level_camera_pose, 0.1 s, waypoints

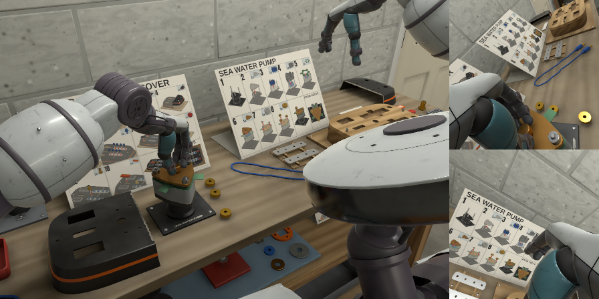R 319 288 1009, 0 100 0, -39 0 92, 119, tips 21 -12 152, 30 128 154, 6 128 154. L -128 477 736, 2 100 4, -38 4 -92, 14, tips 22 -41 153, 34 -75 155, 9 -75 155. Camera 632, -1 51 86, 100 2 0
R580572502500600500461500592119t500500500i500500500m500500500 L468619434502600504462504408014t500500500i500500500m500500500

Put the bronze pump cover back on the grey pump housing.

R580572502500600501461500592119i500499501 L468621433502600504462504408000t501486496i498507498m499507497
